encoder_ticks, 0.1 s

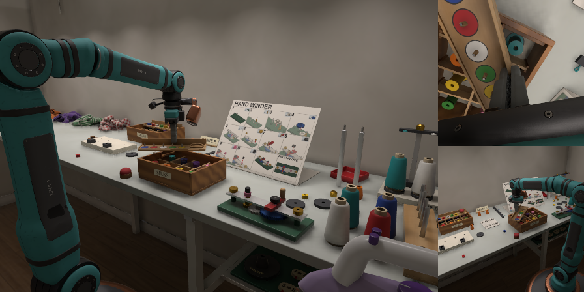R joints -29 -8 110 0 78 61, 506 250 937, 0 0 -100, 53 85 0, 3. Base. Camera 62 -814 1220, 51 82 -26, 85 -53 -1
1715,1958,3302,2049,2931,2744,3,0,0,2048

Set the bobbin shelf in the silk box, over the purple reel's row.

1753,1970,3292,2050,2929,2852,0,0,0,2048
